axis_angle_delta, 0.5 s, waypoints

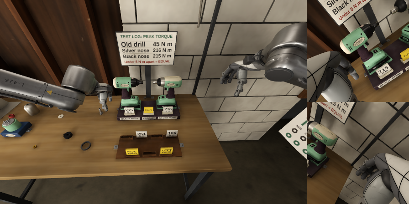R 568 -356 1243, 0 1 -100, 100 0 0, 82, tips 11 2 134, 25 100 136, 7 100 136, -11 100 131. L 595 204 1139, 1 0 -100, -100 0 -1, 35, tips 13 -15 134, 16 -86 135, 7 -47 80, -11 -43 71. Base. Camera 139 -3 1536, 76 -3 -65, -4 -100 0

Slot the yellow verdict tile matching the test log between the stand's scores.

right position: 0.1 -0.1 -0.1; gripper: 8.2; thumb: 0.0 0.0 0.0; middle: 0.0 0.1 0.0; ring: 0.0 0.1 0.0
left position: -0.4 1.2 0.4; rotation: 0.00 0.95 0.30 0.6; gripper: 3.5; thumb: 0.0 -0.1 0.0; index: 0.0 0.0 0.0; middle: 0.0 0.0 0.0; ring: 0.0 0.0 0.0
base: 0.0 0.0 0.0
